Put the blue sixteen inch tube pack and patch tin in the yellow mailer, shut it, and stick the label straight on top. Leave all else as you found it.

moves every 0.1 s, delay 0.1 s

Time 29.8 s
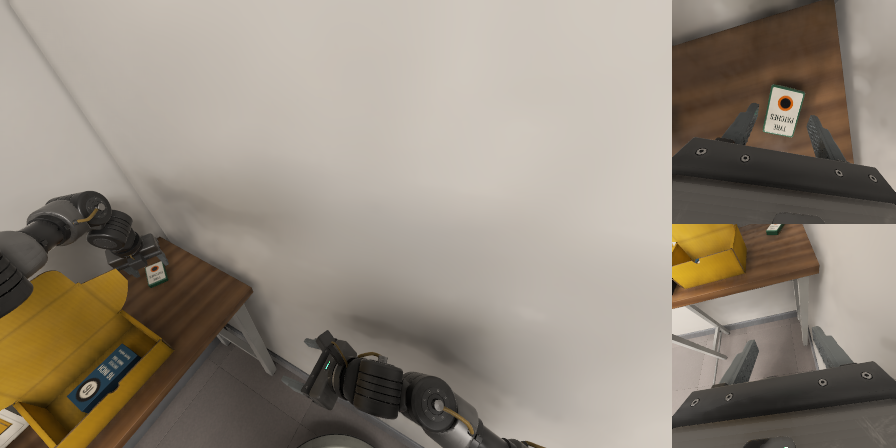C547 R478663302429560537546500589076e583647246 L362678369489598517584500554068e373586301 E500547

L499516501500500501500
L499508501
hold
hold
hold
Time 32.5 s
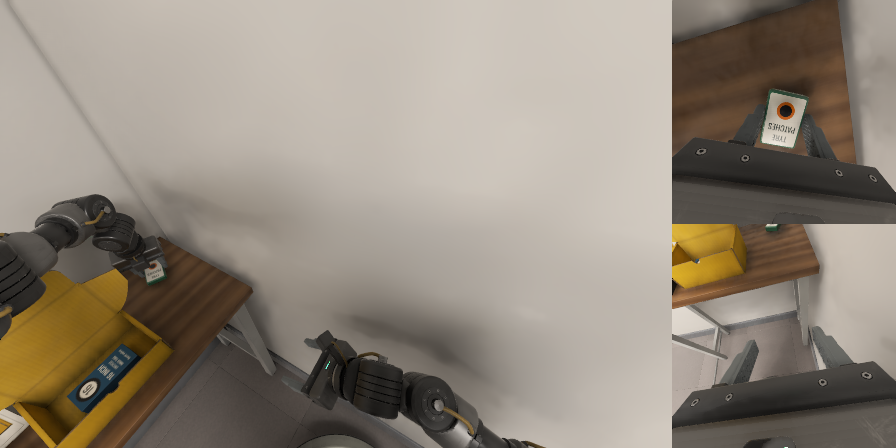C547 R478663302429560537546500589076e583647246 L362678370488598518584500554052e375587302 E500547

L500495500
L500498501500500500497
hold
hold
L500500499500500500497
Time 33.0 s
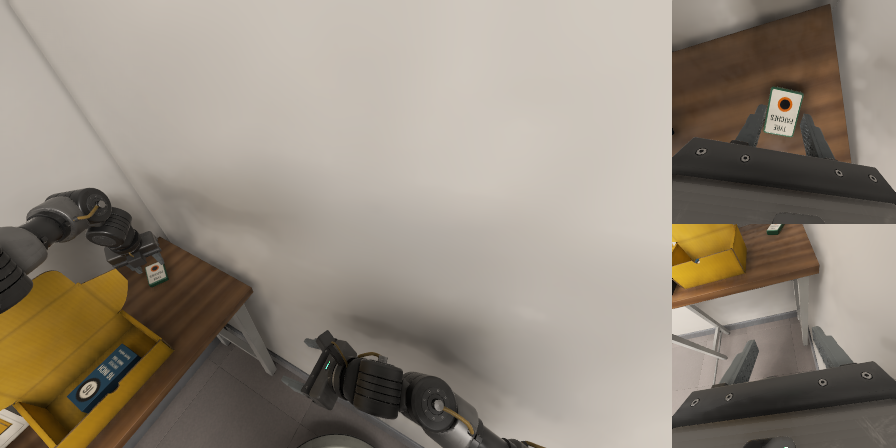C547 R478663302429560537546500589076e583647246 L362675370489598517584500554045e373585302 E500547

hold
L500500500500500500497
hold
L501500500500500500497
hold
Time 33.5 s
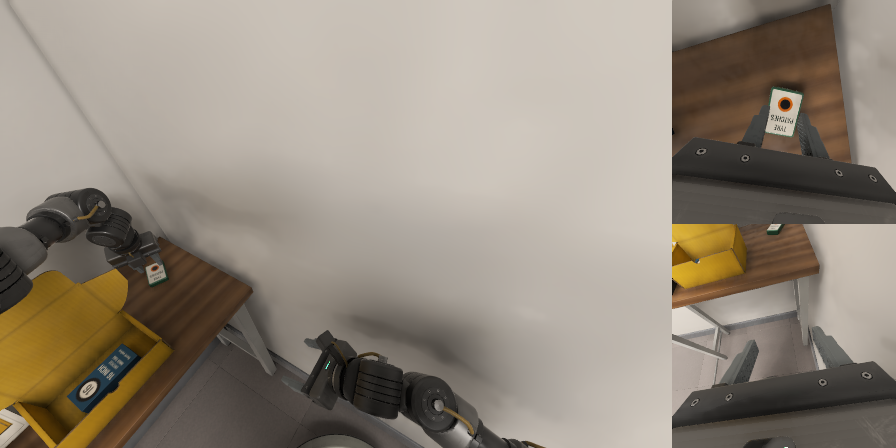C547 R478663302429560537546500589076e583647246 L362675370489598518584500554039e373585302 E500547

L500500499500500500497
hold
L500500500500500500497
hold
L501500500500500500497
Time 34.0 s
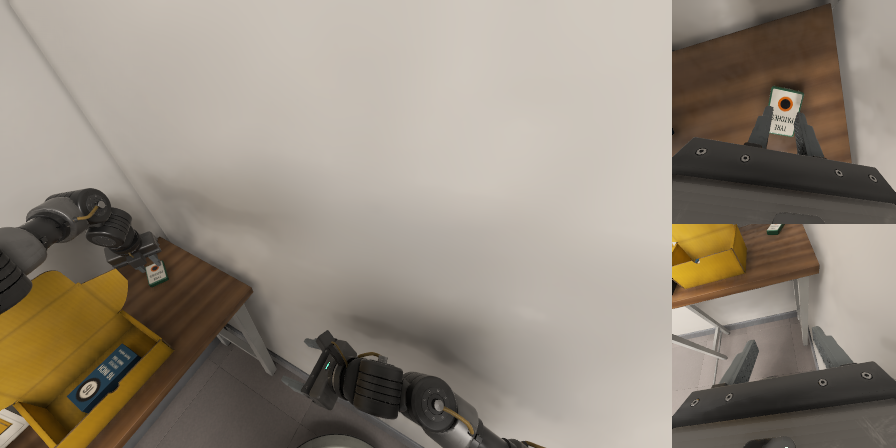C547 R478663302429560537546500589076e583647246 L362675370489598517584500554030e373585301 E500547

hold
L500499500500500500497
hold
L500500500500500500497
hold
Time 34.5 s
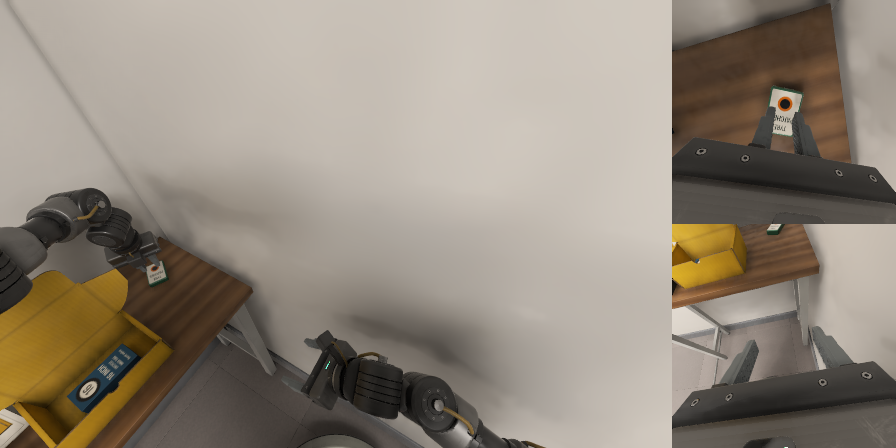C547 R478663302429560537546500589076e583647246 L362675370489598517584500554024e373585302 E500547

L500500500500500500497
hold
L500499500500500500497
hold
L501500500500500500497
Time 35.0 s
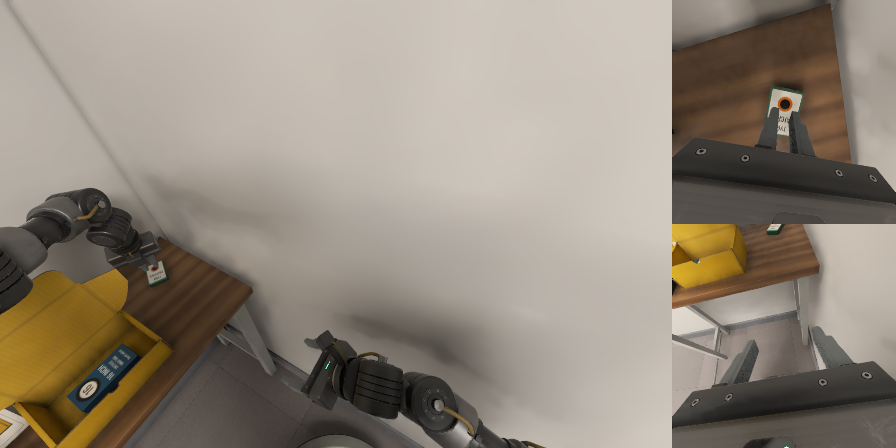C547 R478663302429560537546500589076e583647246 L362675370489598517584500554015e373585302 E500547

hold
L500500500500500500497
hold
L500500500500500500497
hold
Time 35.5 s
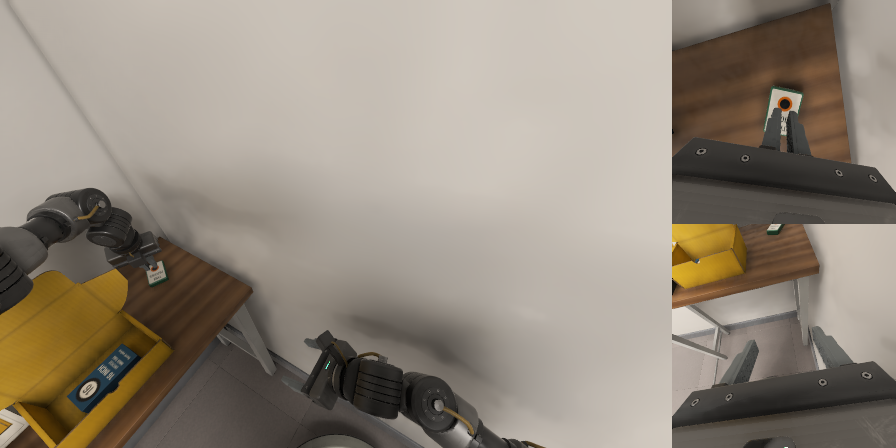C547 R478663302429560537546500589076e583647246 L362675370489598517584500554009e373585302 E500547

L500500500500500500540
L500500500500500500540
L500499500500500500540
L500499500500500500540
L500499499500500500533
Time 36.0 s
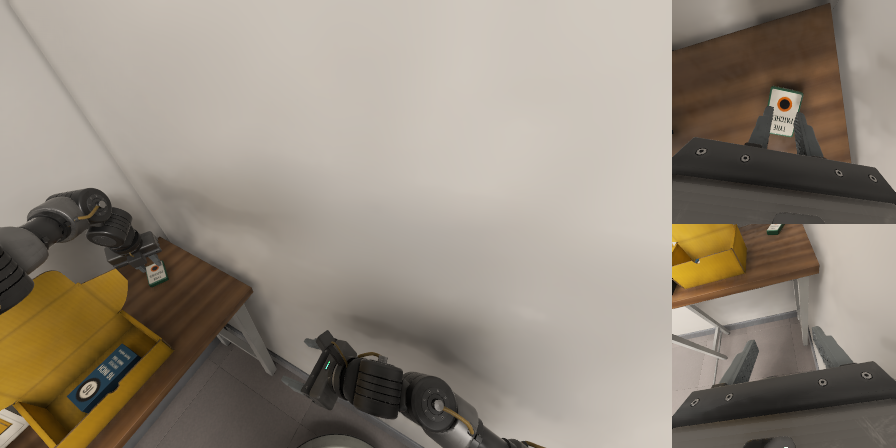C547 R478663302429560537546500589076e583647246 L362675370489598517584500554037e374585302 E500547

hold
hold
hold
hold
L500502501
L501505501
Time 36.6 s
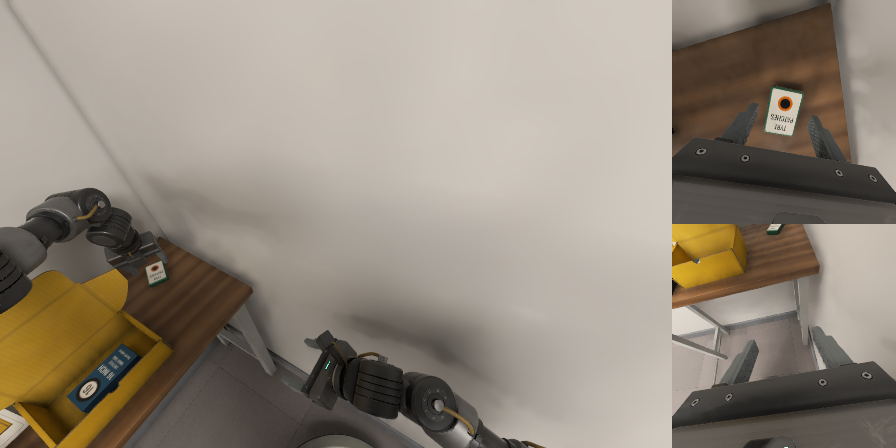C547 R478663302429560537546500589076e583647246 L362675370489598517584500554070e373585301 E500547

L501509501
L501513500
L501516501
L501516501
L501512501
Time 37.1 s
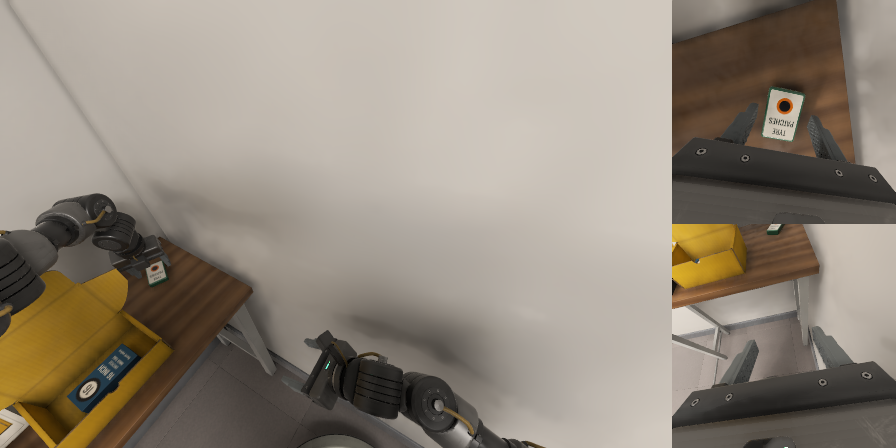C547 R478663302429560537546500589076e583647246 L362680370489598517584500554070e376587303 E500547

L501507501
L500503500
hold
L500500500
L501499500500500500497
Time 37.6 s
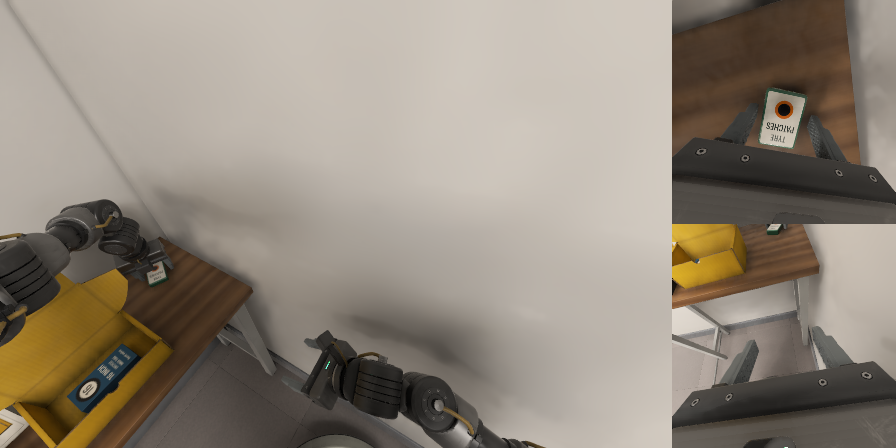C547 R478663302429560537546500589076e583647246 L362684371489598517584500554070e379589304 E500547

hold
hold
L499500500500500500497
hold
L500500500500500500497
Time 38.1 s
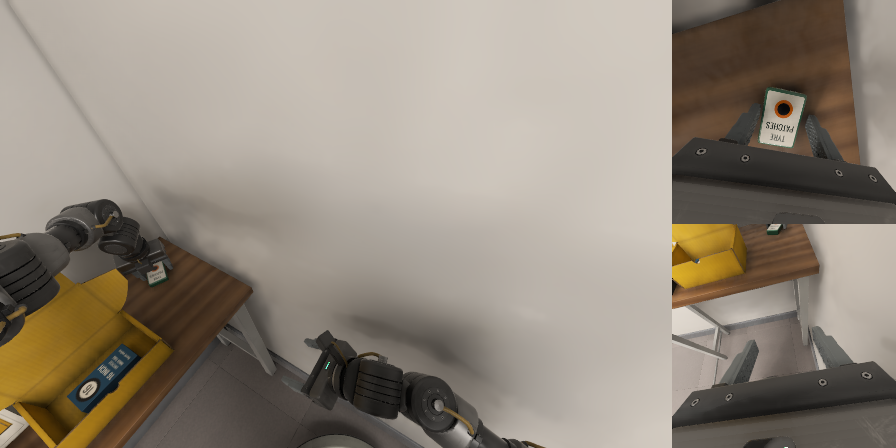C547 R478663302429560537546500589076e583647246 L362684371489598517584500554064e379589304 E500547

hold
L501500500500500500497
hold
L500500500500500500497
hold
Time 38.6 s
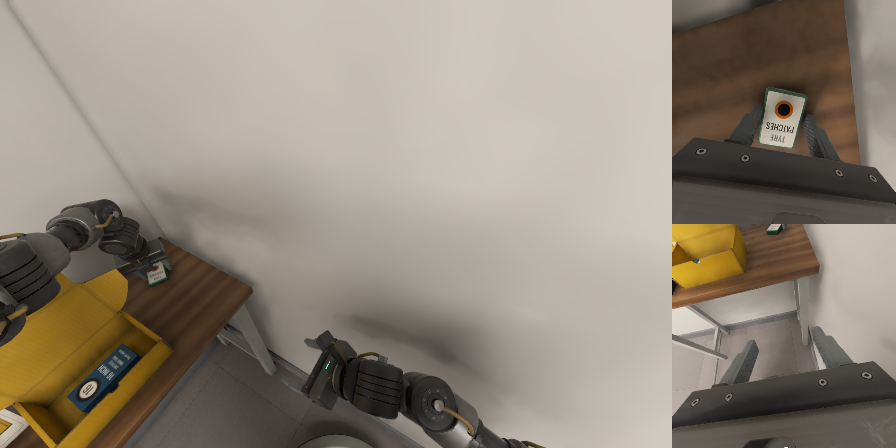C547 R478663302429560537546500589076e583647246 L363684371489598517584500554058e379589304 E500547

L500499500500500500497
hold
L500499500500500500497
hold
L500500500500500500497
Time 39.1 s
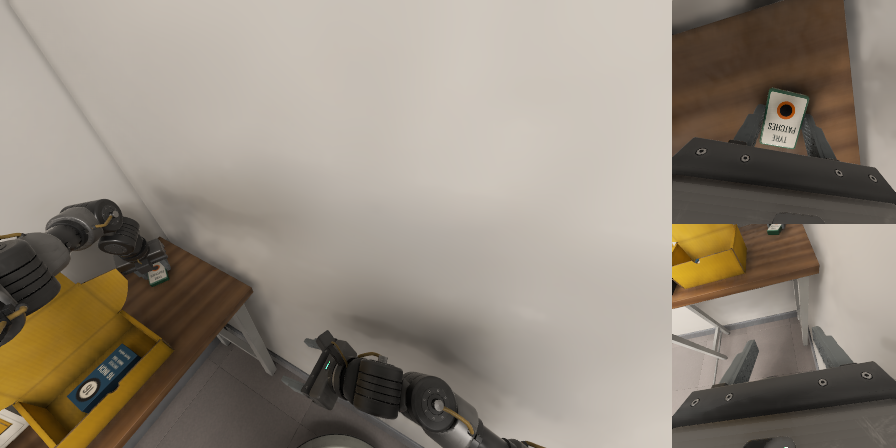C547 R478663302429560537546500589076e583647246 L362684371489598517584500554051e379589304 E500547

L501499500500500500497
L501495500
L500489500
L499482500500500500497
L499479499
L500482499
L500488500
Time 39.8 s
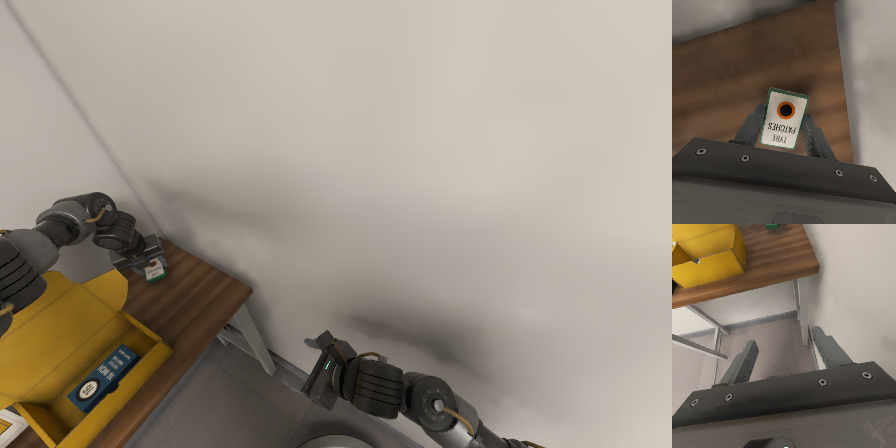C547 R478663302429560537546500589076e583647246 L363678371489598517584500554051e376586303 E500547

hold
hold
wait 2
L500499500
hold
L501499500e500507495
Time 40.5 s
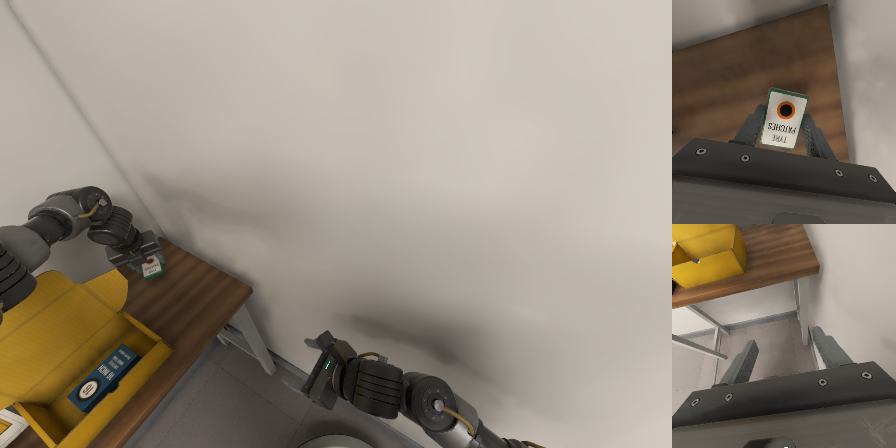C547 R478663302429560537546500589076e583647246 L362675371489598517584500554051e374585302 E500547

Le501513494
Le502514494
Le503512495
Le503512495
Le503512495
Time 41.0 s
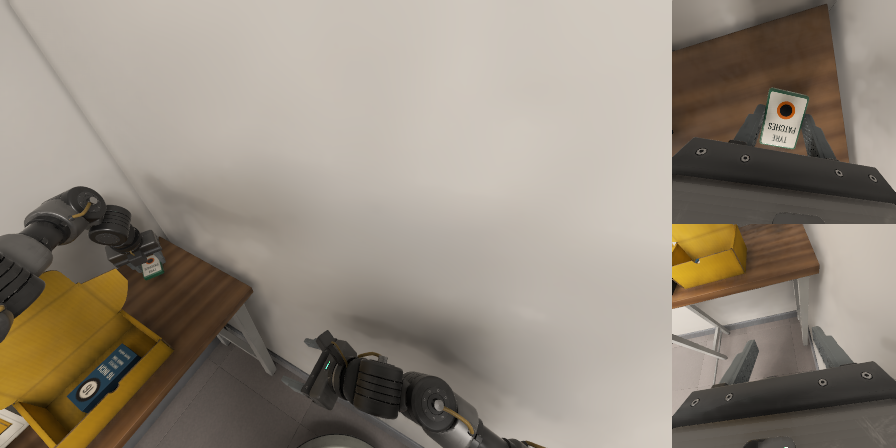C547 R478663302429560537546500589076e583647246 L363675371489598517584500554051e375590300 E500547

L500500500e503512495
Le503511495
L503495501502502500500
L506487504504504500500
L513474507508507500500
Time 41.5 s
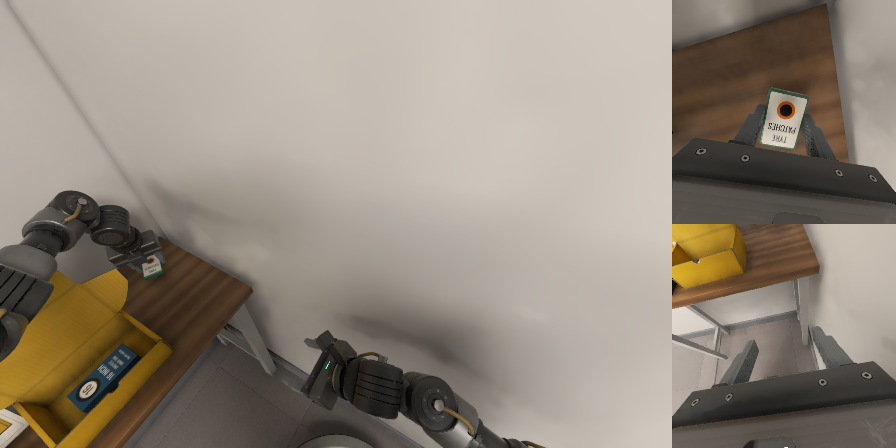C547 R478663301429560537546500589076e583647246 L363674371489598518585500553051e376594298 E500547

L520463508511510500500
L526455503513512499500
L529452496514513499500
L530455485513512499500e472493467
L530460475511510499500e468483465
